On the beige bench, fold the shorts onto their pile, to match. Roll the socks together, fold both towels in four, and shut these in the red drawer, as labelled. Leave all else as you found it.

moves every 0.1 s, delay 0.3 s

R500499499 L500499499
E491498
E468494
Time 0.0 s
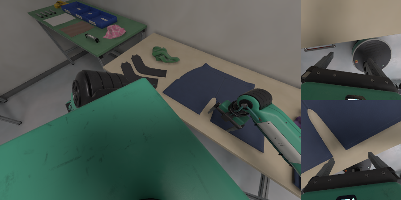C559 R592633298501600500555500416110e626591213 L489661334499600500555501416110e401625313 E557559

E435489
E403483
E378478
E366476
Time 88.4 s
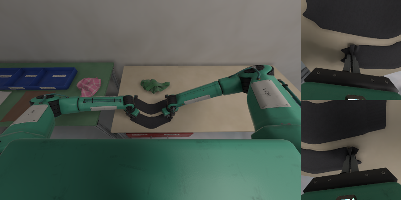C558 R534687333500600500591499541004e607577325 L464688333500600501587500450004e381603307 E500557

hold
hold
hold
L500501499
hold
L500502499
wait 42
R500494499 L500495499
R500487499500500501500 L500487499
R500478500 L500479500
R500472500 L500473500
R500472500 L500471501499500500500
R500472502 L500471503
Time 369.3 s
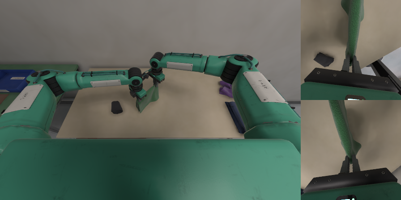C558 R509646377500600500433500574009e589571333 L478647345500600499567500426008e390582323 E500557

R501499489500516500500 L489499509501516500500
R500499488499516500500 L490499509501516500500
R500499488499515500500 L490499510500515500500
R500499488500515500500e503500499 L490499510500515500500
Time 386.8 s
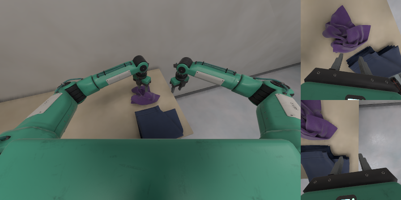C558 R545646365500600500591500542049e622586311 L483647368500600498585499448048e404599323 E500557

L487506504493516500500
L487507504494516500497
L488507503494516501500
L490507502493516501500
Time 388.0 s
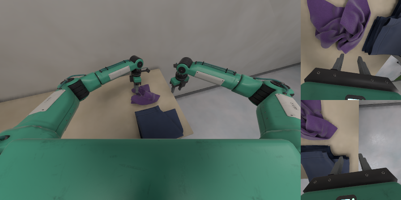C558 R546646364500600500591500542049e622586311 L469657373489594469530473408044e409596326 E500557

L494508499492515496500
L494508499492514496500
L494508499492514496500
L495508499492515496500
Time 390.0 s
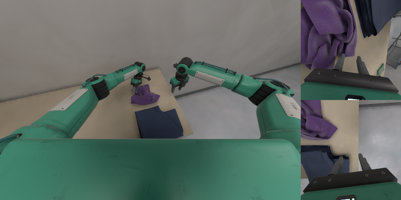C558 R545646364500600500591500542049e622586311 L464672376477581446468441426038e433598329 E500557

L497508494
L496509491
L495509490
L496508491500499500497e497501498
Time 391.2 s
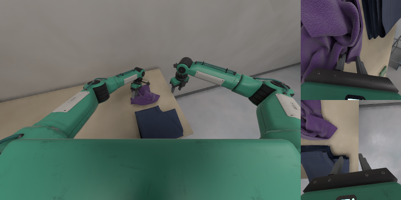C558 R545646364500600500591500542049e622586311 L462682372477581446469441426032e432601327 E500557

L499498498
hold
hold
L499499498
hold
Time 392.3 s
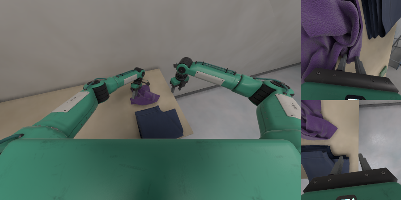C558 R545646364500600500591500542049e622586311 L462682372476581446468441426022e432601327 E500557

L500501500500500500496
L500501500
L500501500501500500495
L500501501501500500495
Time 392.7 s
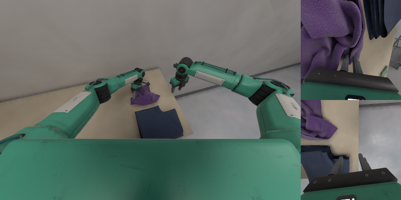C558 R545646364500600500591500542049e622586311 L462683373477581446468441426009e434602327 E500557

L500501501
hold
hold
hold
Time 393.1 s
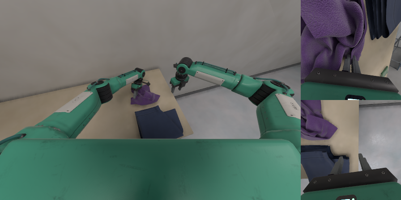C558 R545646364500600500591500542049e622586311 L463684374477581446468441426005e436602327 E500557

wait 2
L500495498501500499500
L500490498503500499500
L498485498504500498500
L498481498505500497500
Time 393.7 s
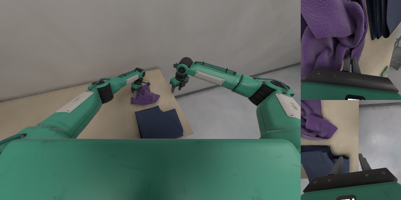C558 R545646364500600500591500542049e622586311 L463684374477581446468441426005e437602327 E500557

L498479498505500497500
L499480498505500497500
L500485499504500498500
L500489499502500499500
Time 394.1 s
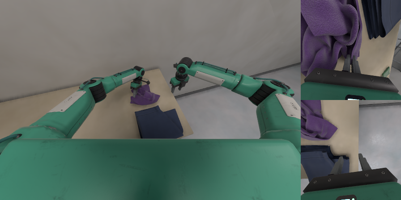C558 R545646364500600500591500542049e622586311 L463679374479585451466447422005e426600327 E500557

L500494499501500499500
hold
hold
hold
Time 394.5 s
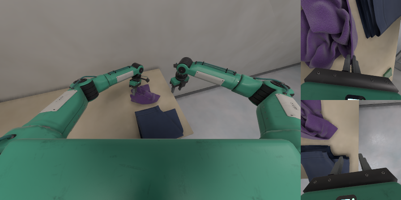C558 R546646364500600500591500542049e622586311 L463672374481588456465452419005e418598327 E500557

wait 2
L499503498498500501500
L499508497496500502500
L499512497495500503500
L498514497494500503500
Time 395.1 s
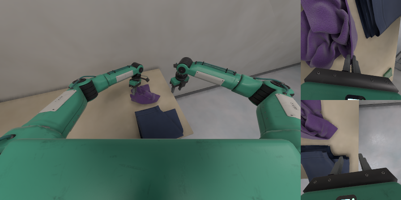C558 R545646364500600500591500542049e622586311 L463672374481588457465453419005e418598327 E500557

L499512497494500502500
L499507498496500502500
L499502498
L499500498
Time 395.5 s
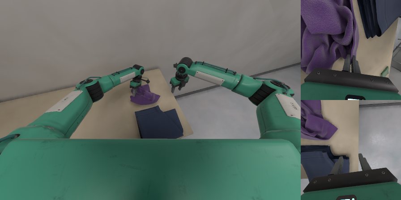C558 R545646364500600500591500542049e622586311 L463677373478583449467445423005e426600327 E500557

hold
L499499498499500500500
hold
hold
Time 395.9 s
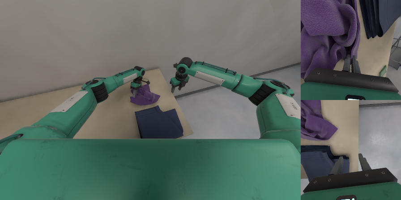C558 R545646364500600500591500542049e622586311 L463679373477581447468442425005e430601327 E500557

L499498499500500500510
L499499498500500500506
L499499498
hold
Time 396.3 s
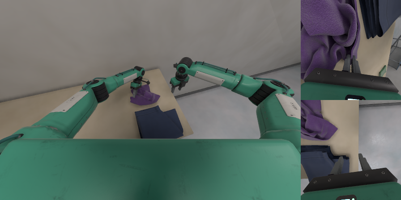C558 R545646364500600500591500542049e622586311 L462679373477581446468441426005e431601327 E500557

hold
hold
hold
hold
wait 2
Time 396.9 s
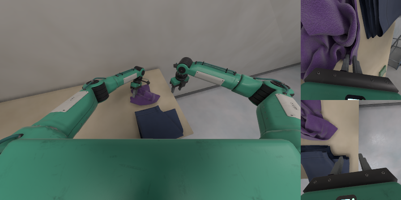C558 R545646364500600500591500542049e622586311 L462679373477581446468441426011e431601327 E500557

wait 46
L500498499
L500496500
L500495501
L500496501
L500497500
hold
hold
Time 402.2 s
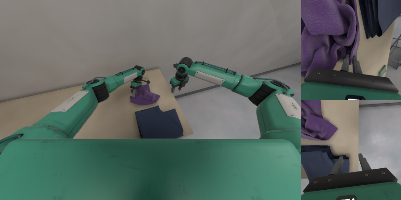C558 R545646364500600500591500542049e622586311 L463678373477581446468441426011e432600327 E500557

L499499498500500500494
L499499498500500500494
hold
hold
hold
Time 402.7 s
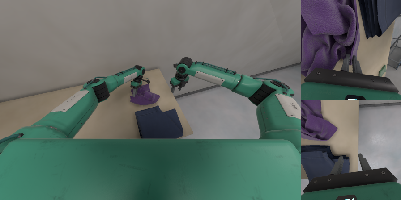C558 R545646364500600500591500542049e622586311 L463678374477581446468441426006e432600328 E500557

L499499498500500500490
hold
hold
hold
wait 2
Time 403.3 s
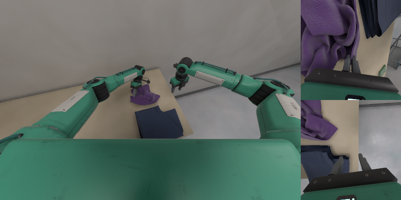C558 R545646364500600500591500542049e622586311 L463678374477581446468441426005e432600328 E500557

hold
hold
hold
L500498499500500500513
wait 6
L499497499
L500496500
L500495501
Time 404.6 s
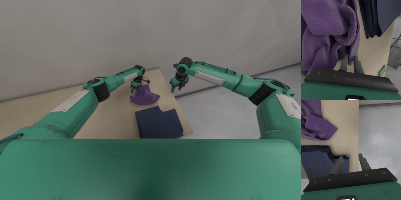C558 R545646364500600500591500542049e622586311 L463678374477581446468441426018e433600328 E500557

L500496500
hold
hold
hold
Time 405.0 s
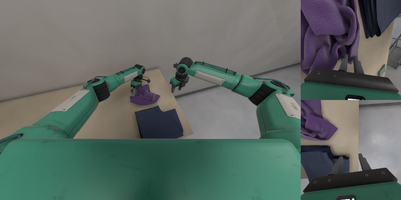C558 R545646364500600500591500542049e622586311 L463676375477581446468441426018e433599328 E500557

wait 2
L498499497
L497500496
L497500495501500500500
L498499495
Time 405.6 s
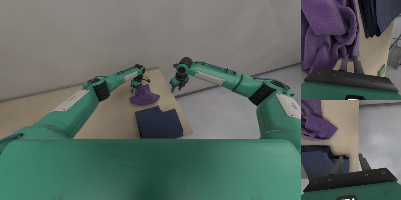C558 R545646364500600500591500542049e622586311 L463676375477581446468441426018e433599328 E500557

L498499495
L498499495500500499492
L498498496
L498496496500500500482
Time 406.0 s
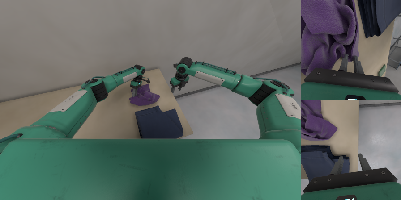C558 R545646364500600500591500542049e622586311 L463677373476581446468441425018e430600328 E500557

L498496496
L498497496
L498498496
hold
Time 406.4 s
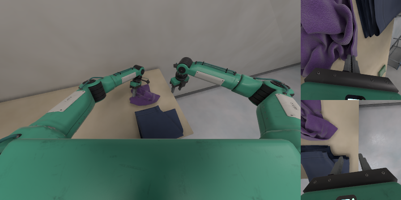C558 R545646364500600500591500542049e622586311 L462676372477581446468442426002e427600327 E500557

hold
L500498499
hold
hold
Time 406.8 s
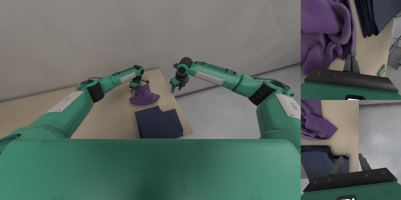C558 R545646364500600500591500542049e622586311 L461676371477581446468442425002e425600327 E500557

hold
R497497497502498502500 L501493499504499499500
R494494495504496504500 L502485499508498498500e480492502
R491491493506493506500 L503477500511497496500
R488490492508492508497 L504472500513496495500
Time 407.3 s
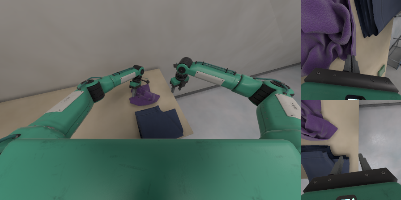C558 R545646364500600500591500542049e622586311 L462675371477581446468442425002e426600327 E500557

R488489492509491509500 L503469501515496495500
R489489492508491508500 L502468502515496495500
R489490492508492508500 L502467502513495495500
R489490492508492508500 L501467502511494495500
